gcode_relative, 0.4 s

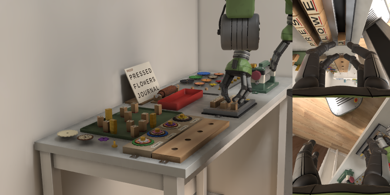R 341 -155 176, 0 0 -100, 34 94 0, 126, tips 18 -74 147, 18 74 147, -18 74 147, -18 -74 147. L 412 48 62, -26 34 -90, -79 -61 0, 27, tips 18 22 147, 18 -22 147, -18 -12 146, -18 15 146. Base. Camera -1139 847 497, 93 -28 -24, -30 -95 -3

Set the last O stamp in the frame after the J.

T1 G91 G1 X-0.3 Y-0.1 Z0.1
T2 G91 G1 X8.6 Y34.4 Z19.2 A-12.3 B-9.1 C-9.0 S26.0
T2 M100 (thumb) 0.0 -1.4 0.0
T2 M100 (index) 0.0 2.8 0.0
T2 M100 (middle) 0.0 -1.4 0.0
